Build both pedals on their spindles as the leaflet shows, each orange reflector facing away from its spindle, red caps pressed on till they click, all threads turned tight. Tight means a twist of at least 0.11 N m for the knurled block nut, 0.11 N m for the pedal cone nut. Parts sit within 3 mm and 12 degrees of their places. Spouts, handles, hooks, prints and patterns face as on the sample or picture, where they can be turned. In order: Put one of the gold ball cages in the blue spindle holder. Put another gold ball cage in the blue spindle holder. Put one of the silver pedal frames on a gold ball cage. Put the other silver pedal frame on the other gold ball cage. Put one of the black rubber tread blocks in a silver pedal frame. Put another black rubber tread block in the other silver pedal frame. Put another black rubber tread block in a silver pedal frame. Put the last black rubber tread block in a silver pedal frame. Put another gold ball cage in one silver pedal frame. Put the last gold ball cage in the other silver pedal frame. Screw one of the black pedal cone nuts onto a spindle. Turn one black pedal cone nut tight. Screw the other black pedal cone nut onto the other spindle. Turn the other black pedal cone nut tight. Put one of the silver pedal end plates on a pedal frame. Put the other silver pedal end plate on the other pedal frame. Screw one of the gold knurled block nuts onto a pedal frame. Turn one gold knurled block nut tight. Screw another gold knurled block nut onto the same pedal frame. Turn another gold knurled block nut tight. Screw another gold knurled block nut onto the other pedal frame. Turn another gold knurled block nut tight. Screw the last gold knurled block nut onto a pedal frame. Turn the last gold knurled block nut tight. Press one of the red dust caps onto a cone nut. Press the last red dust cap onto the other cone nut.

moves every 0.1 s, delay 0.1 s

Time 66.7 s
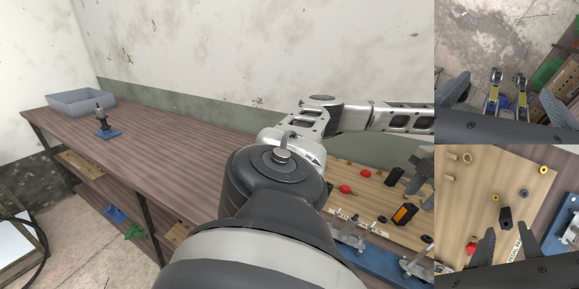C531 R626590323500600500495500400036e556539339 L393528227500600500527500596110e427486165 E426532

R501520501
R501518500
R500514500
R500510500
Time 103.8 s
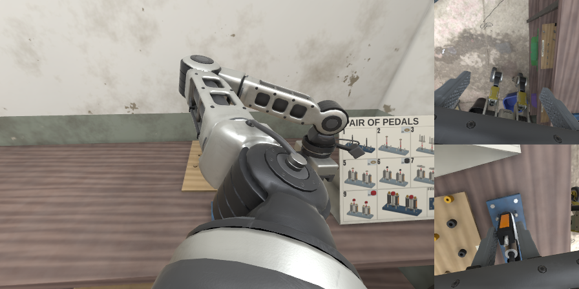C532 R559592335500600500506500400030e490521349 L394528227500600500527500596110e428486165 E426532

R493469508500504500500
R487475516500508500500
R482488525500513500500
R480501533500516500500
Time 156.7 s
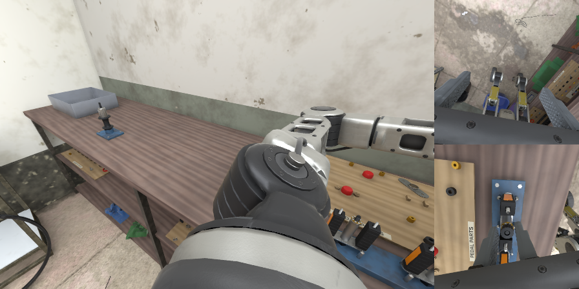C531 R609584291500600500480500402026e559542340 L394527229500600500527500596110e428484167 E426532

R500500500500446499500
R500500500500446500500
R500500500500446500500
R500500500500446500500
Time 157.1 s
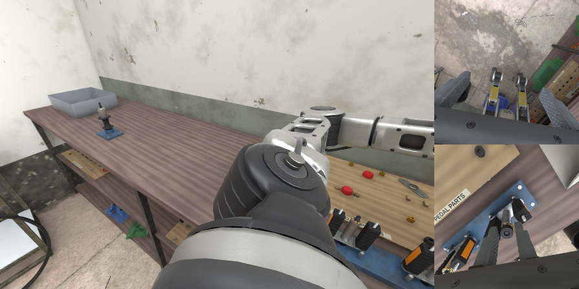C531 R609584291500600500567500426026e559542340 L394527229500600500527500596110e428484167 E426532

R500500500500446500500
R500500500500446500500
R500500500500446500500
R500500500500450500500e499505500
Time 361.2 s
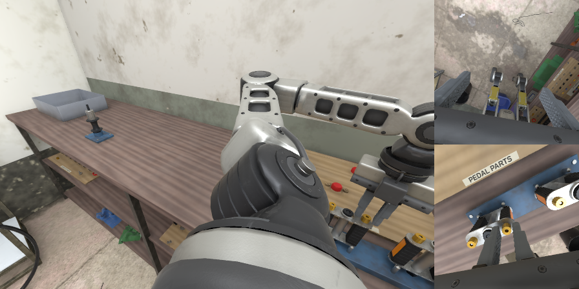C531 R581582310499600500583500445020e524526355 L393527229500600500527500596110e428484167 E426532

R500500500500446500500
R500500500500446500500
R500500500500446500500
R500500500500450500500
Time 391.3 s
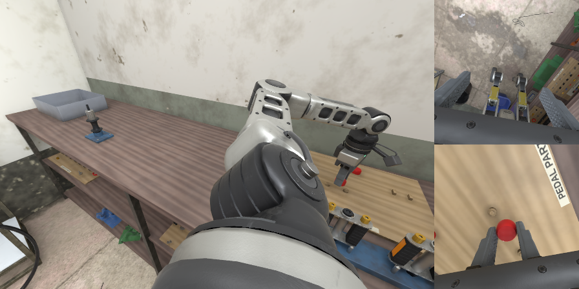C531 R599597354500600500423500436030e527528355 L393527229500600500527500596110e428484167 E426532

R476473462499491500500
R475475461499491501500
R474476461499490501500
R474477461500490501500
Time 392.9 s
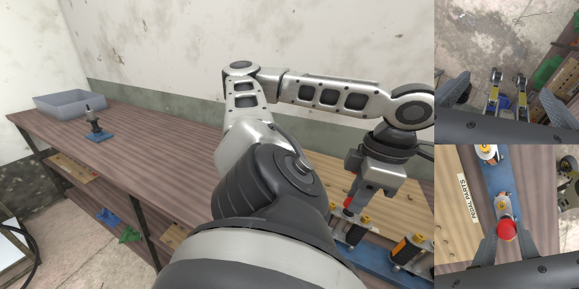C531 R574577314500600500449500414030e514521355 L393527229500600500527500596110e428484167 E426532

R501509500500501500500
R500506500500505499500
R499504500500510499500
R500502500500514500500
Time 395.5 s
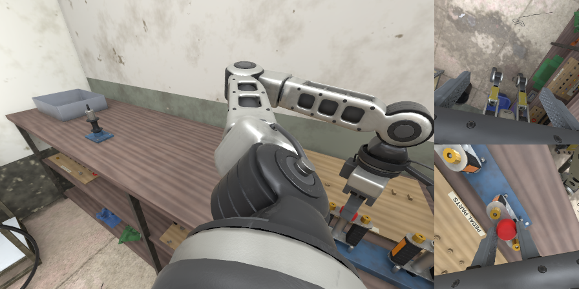C531 R574583314500600500423500436030e515522356 L393527229500600500527500596110e428484167 E426532

hold
hold
hold
R500500499500500500511
hold
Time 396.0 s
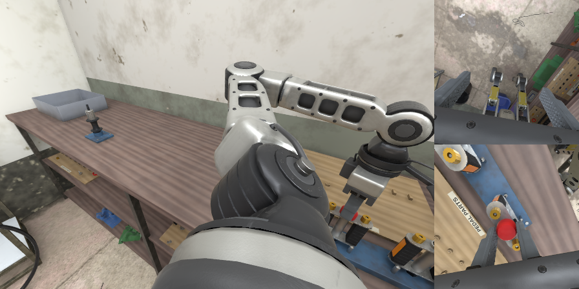C531 R574583314500600500423500436036e515522355 L393527229500600500527500596110e428484167 E426532

hold
hold
hold
hold
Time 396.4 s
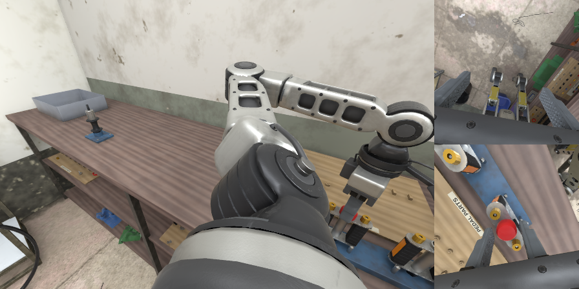C531 R574583314500600500423500436041e515522355 L393527229500600500527500596110e428484167 E426532

R500490500
R500481501
R500486501
R500496500
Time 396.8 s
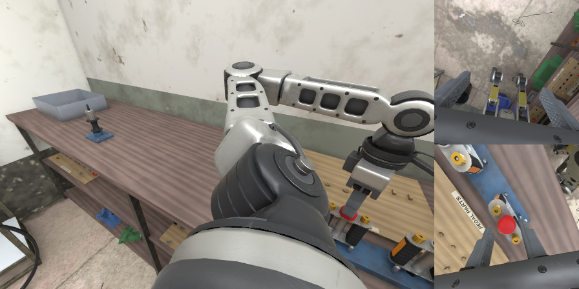C531 R574578314500600500423500436041e515522356 L393527229500600500527500596110e428484167 E426532

hold
hold
B500500499
B500500493
B500500481
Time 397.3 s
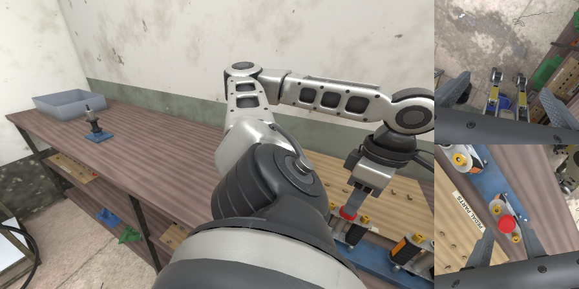C531 R575578314500600500423500437041e516522355 L393527230500600500527500596110e428484168 E426532

L500500501 B500500468
R501500500 B500500456
B500500446
L501500501 B500500437
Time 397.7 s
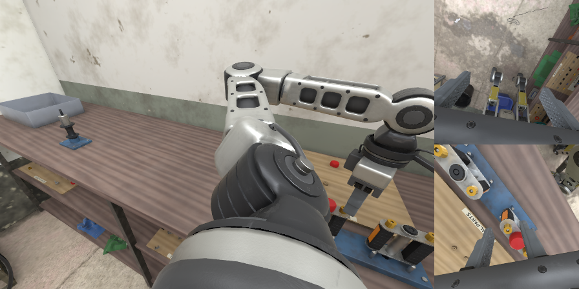C531 R576582310500600500422500438041e515526353 L394531230500600500529500596110e428489165 E426532

B500500431
B500500428
R501500499 B500500427
B500500429
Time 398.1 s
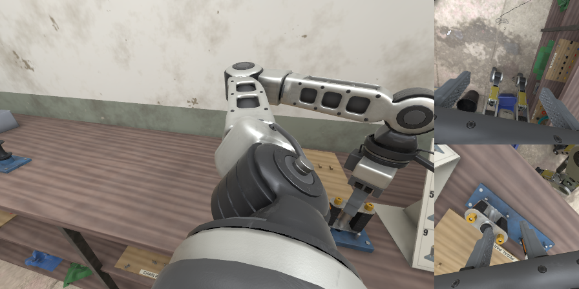C531 R581574311500600500420500440041e524519356 L396523236500600500531500595110e428481172 E426532

B500500433
B500500439
R499500500 B500500448
B500500459
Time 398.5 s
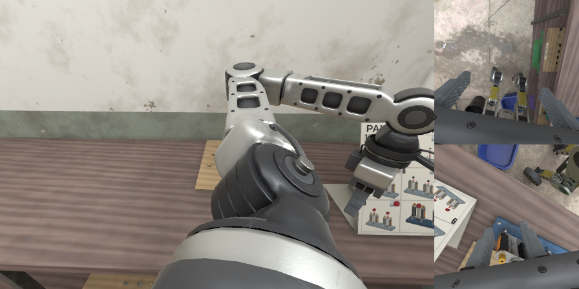C531 R576579311500600500422500438041e516523354 L394528231500600500529500596110e428485166 E426532

L499500499 B500500471
B500500484
R499500501 L500500498
L500500499
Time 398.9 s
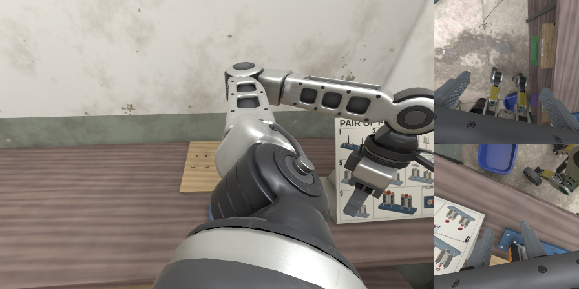C532 R574580312500600500423500436041e515525353 L394529227500600500527500596110e428487165 E426532

hold
hold
hold
R491494513500498500500
R482490526500495500500
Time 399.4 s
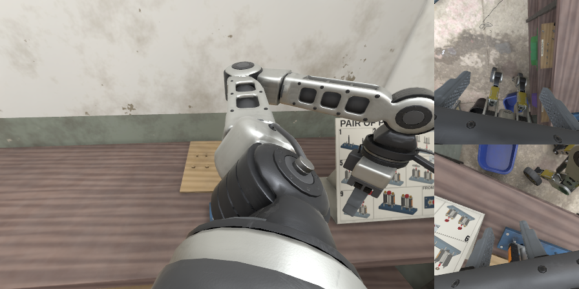C532 R573580312500600500423500436041e512523353 L394529227500600500527500596110e428487165 E426532

R476495536500493500500
R473502542500493500500
R473506545500493500500
R473508545500492500500
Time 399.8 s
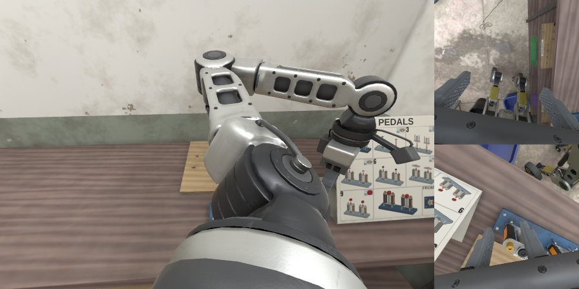C532 R564579327500600500429500429041e496518350 L394529227500600500527500596110e428487165 E426532

R474509546500492500500
R475509546501492500500
R476509546501492501500
R477509546500492501500
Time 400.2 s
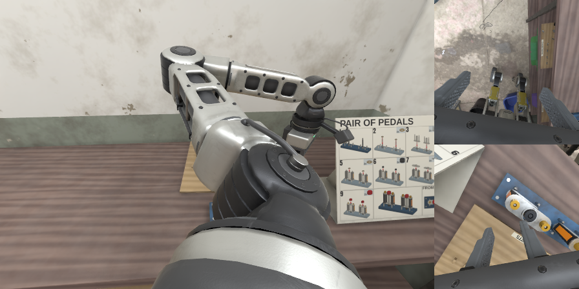C532 R551583349500600500440500420041e479517343 L394529227500600500527500596110e428487165 E426532

R478509547500493500500
R478510548501493500500
R479509548501492500500
R480509548500492500500
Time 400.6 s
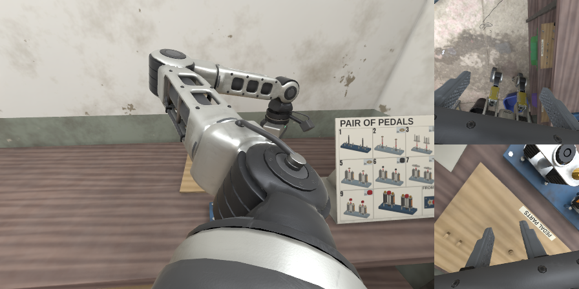C532 R541587370500600500449500414041e476519342 L393529227500600500527500596110e428487165 E426532

R482509548500492500500
R483509549501492500500
R484510549501493500500
R484510548501493501500
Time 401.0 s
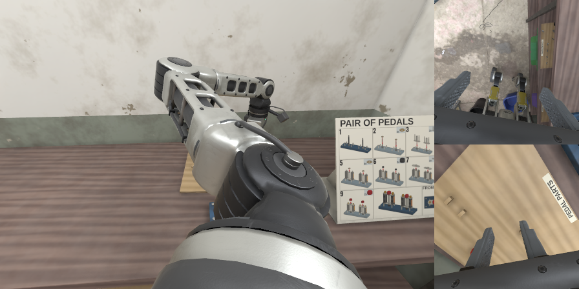C532 R533591392500600499460500408041e481524346 L394529227500600500527500596110e428487165 E426532

R486510546501493501500
R488512544500493500500
R490515541500493500500
R492517536501494500500
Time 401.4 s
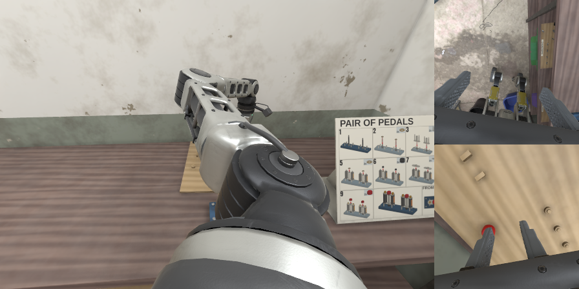C532 R527596410500600499469499405041e489529350 L393529227500600500527500596110e428487165 E426532

R496518525501496500500
R499518515
R500511507
R501503503
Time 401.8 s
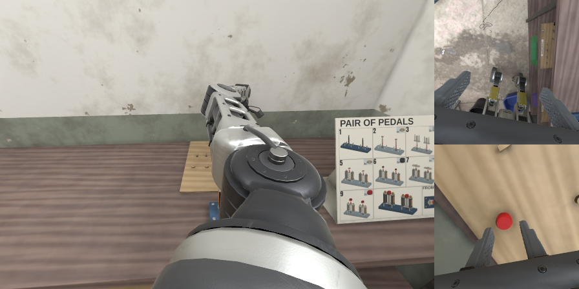C532 R524604422500600499475499403041e504538354 L394529227500600500527500596110e428487165 E426532

hold
hold
R501510500
R501519500
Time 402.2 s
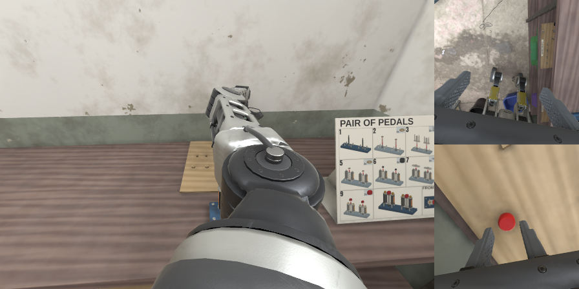C532 R524604422500600500475500403041e505539354 L393529227500600500527500596110e428487165 E426532

R501519500
R500514500
R500507500
hold
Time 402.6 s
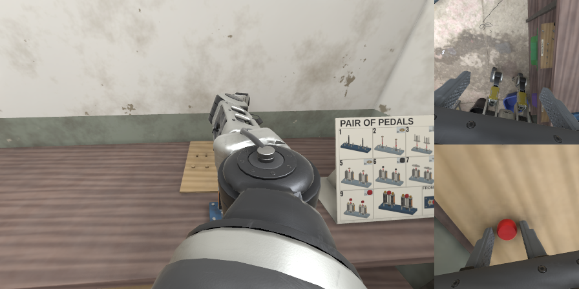C532 R524612422500600500475500403041e507543354 L393529227500600500527500596110e428487165 E426532

R500500500
R500500500500499500483
hold
hold
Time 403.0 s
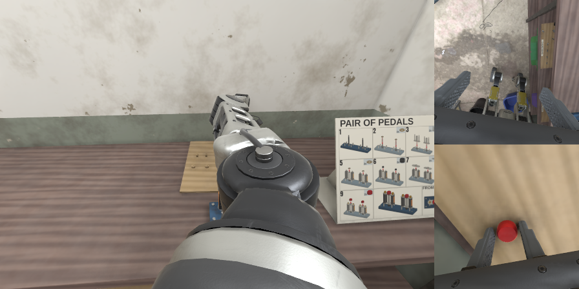C532 R524612422500600500476500403031e507543354 L393529227500600500527500596110e428487165 E426532

hold
hold
R500500500500500500490
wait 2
R501486495
R503472488500499500500
R506470478500498500500
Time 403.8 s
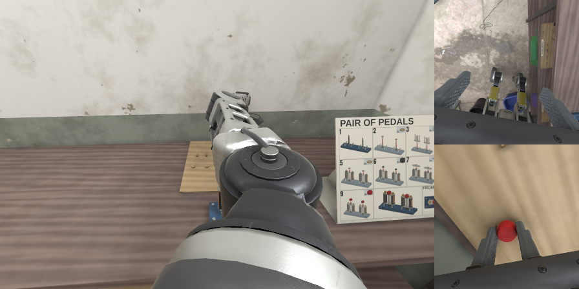C532 R525606420500600500477500403030e501537353 L393529227500600500527500596110e428487165 E426532

R509476469500497500500
R511480463500496499500
R512482457499496499500
R513483454499495500500e474483487
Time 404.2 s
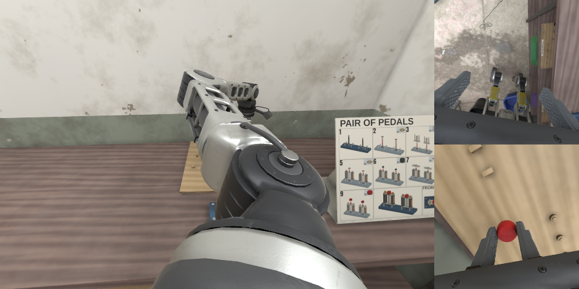C532 R529597407500600501481501402030e489528350 L393529227500600500527500596110e428487165 E426532

R514484453499495500500
R514485452499495500500
R514485452499495500500
R514485452499495500500
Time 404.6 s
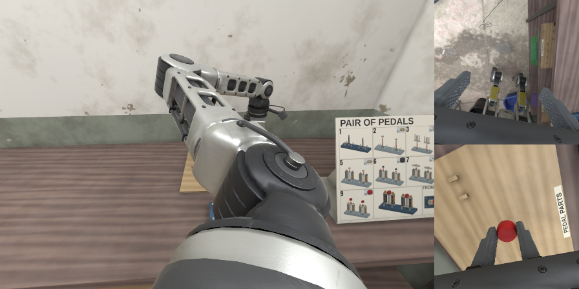C532 R535590386500600501488501401030e479520344 L394529227500600500527500596110e428487165 E426532

R514486452499495499500
R514486452499495499500
R514485453499495500500
R513486454499495500500
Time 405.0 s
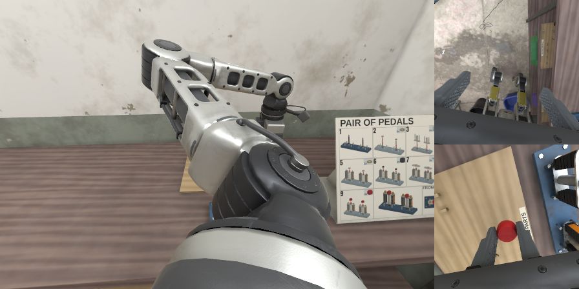C532 R542582362500600501497501400030e475513339 L393529227500600500527500596110e428487165 E426532

R513487454499495500500
R513489456499495500500
R512492459499496500500
R510497465499497500500
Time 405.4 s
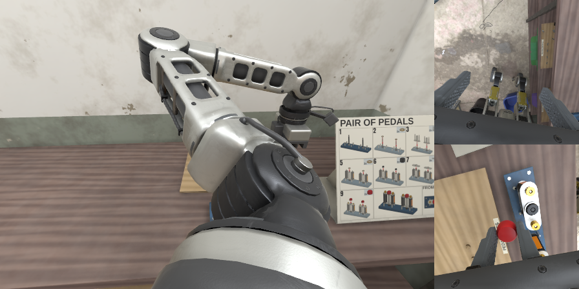C532 R546577345500600501503501400030e476510338 L394529227500600500527500596110e428487165 E426532

R508503474499497499500
R505505484
hold
R501500499
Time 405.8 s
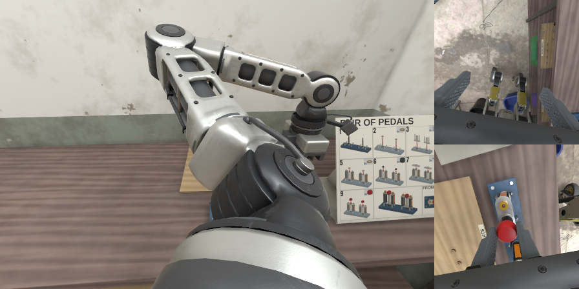C532 R549578335500600500507500400030e479508340 L393529227500600500527500596110e428487165 E426532

hold
R500500500
R500505500
R500513501
R500516501
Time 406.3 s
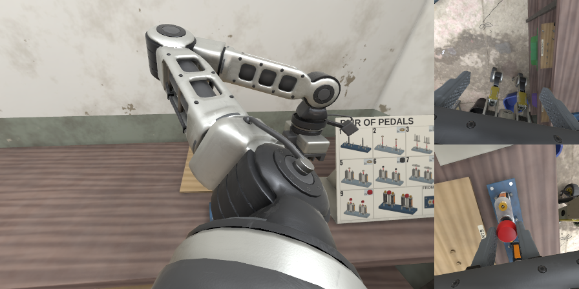C532 R549580335500600500507500400030e479509340 L393529227500600500527500596110e428487165 E426532

R500513501
R500508500501503501500
R500504500501508501500
R500503500500512500500
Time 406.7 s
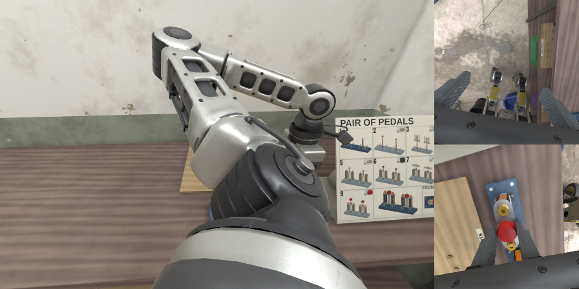C532 R549585335499600500503500400030e481509341 L393529227500600500527500596110e428487165 E426532

R500502500499514500500
R500502500500516500500
R500502500500516500500
R500501500500512500500
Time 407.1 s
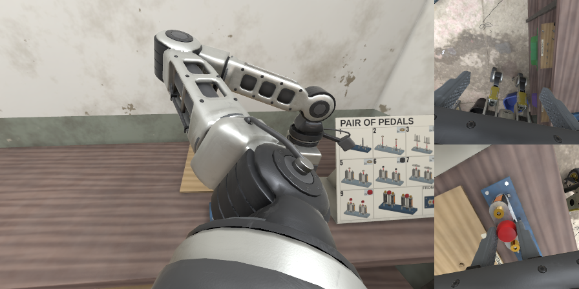C532 R549586335500600500484500401030e481511342 L394529227500600500527500596110e428487165 E426532

R500501500
hold
hold
R500504500
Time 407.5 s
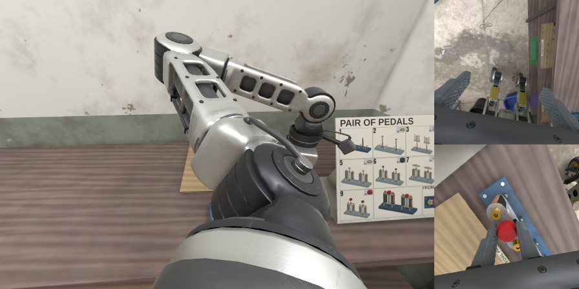C532 R549586335500600500473500404030e481511342 L393529227500600500527500596110e428487165 E426532

R500507500
R500509500
R500511500
hold
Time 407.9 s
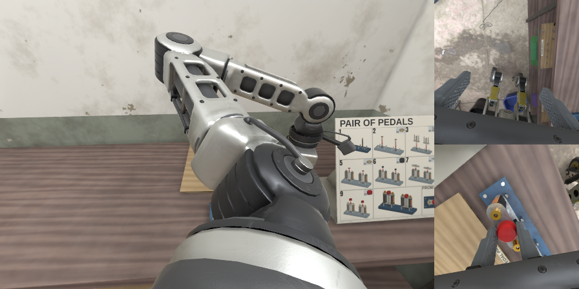C531 R550585337500600501473501404030e481510344 L393528228500600500527500596110e428486166 E426532

hold
R500505500
R500502500
R500500500
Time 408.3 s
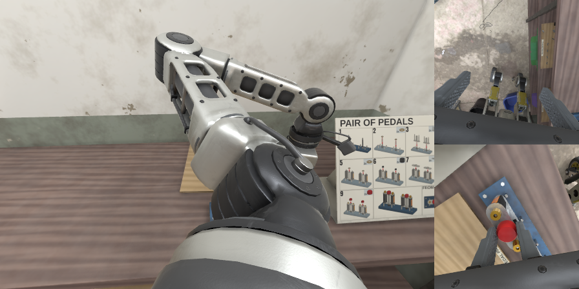C531 R550585336500600500473500404030e481510343 L394528228500600500527500596110e428486166 E426532

R500499500
hold
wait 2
R500500500500500500511
hold
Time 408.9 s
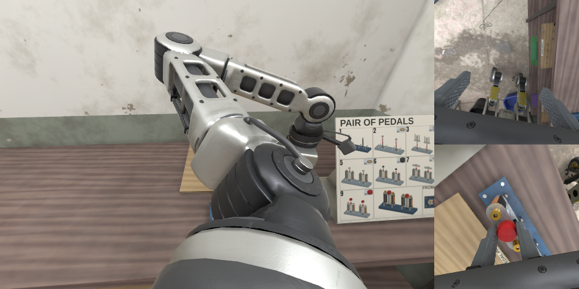C532 R549586335500600500473500404030e481511342 L393529227500600500527500596110e428487165 E426532

hold
hold
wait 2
R500486500
R502472500500500500526
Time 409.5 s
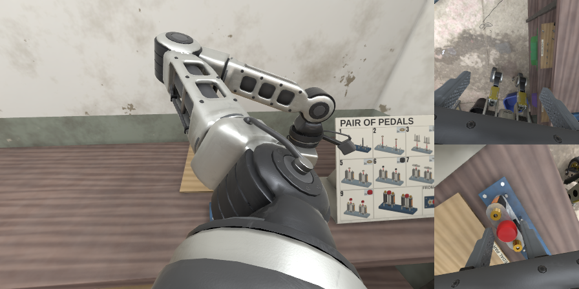C532 R549585335499600500473500404041e481511342 L394529227500600500527500596110e428487165 E426532

R508468498
R515471496500500500537
R519478494
R519484494500500500514
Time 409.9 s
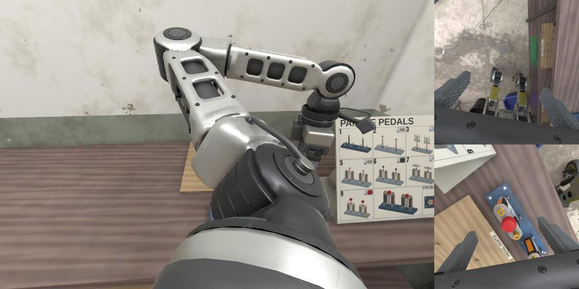C532 R555571334500600500473500404096e484509343 L394529227500600500527500596110e428487165 E426532

R516489496
R511493497
R506497498
hold
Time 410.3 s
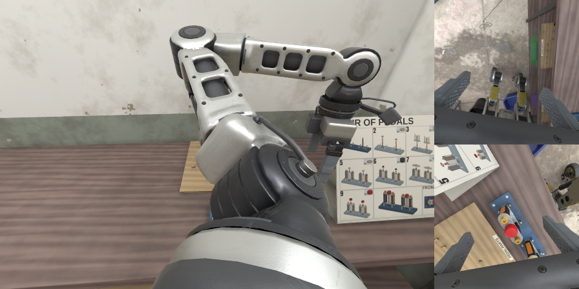C532 R560567332500600500473500404110e490509345 L393529227500600500527500596110e428487165 E426532

R500500500
hold
hold
hold
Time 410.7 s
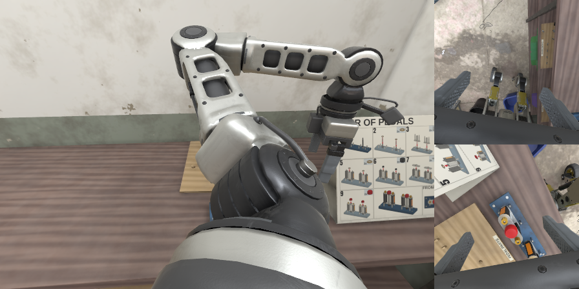C532 R560567332500600500473500404110e490509345 L393529227500600500527500596110e428487165 E426532

hold
hold
hold
hold
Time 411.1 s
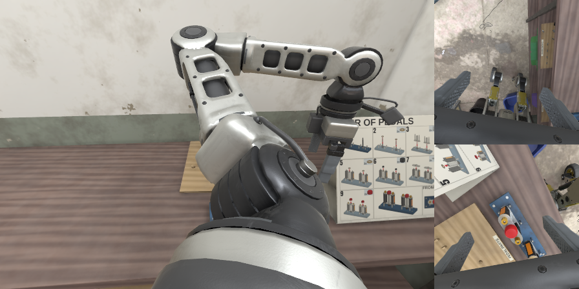C532 R560567332500600500473500404110e490509345 L393529227500600500527500596110e428487165 E426532

done
